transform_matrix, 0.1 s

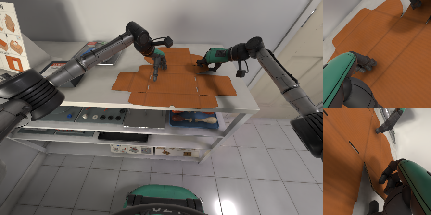R 705 -190 911, 49 11 -86, 16 96 22, 21, tips 17 22 107, 17 72 108, 6 43 74, -10 40 66, -21 39 59. L 639 44 922, -9 -8 -99, -93 35 6, 96, tips 15 12 123, 21 -106 124, 4 -104 126, -13 -107 122, -28 -104 102. Base. Head 3 43. Camera 142 5 1269, 62 4 -78, 6 -100 -1
right matrix: -0.856 0.156 0.492 0.705 0.241 0.964 0.114 -0.190 -0.457 0.216 -0.863 0.911; gripper: 0.021; thumb: 0.017 0.022 0.107; index: 0.017 0.072 0.108; middle: 0.006 0.043 0.074; ring: -0.010 0.040 0.066; little: -0.021 0.039 0.059
left matrix: -0.343 -0.935 -0.091 0.639 -0.933 0.350 -0.079 0.044 0.106 0.058 -0.993 0.922; gripper: 0.096; thumb: 0.015 0.012 0.123; index: 0.021 -0.106 0.124; middle: 0.004 -0.104 0.126; ring: -0.013 -0.107 0.122; little: -0.028 -0.104 0.102
base: 0.000 0.000 0.000
head: 0.058 0.752

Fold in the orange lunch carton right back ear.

right matrix: -0.855 0.160 0.493 0.708 0.240 0.965 0.105 -0.174 -0.459 0.208 -0.864 0.912; index: 0.017 0.072 0.107; middle: 0.006 0.043 0.075; ring: -0.010 0.040 0.067
left matrix: -0.343 -0.931 -0.126 0.639 -0.933 0.353 -0.072 0.044 0.112 0.093 -0.989 0.913; middle: 0.005 -0.110 0.126
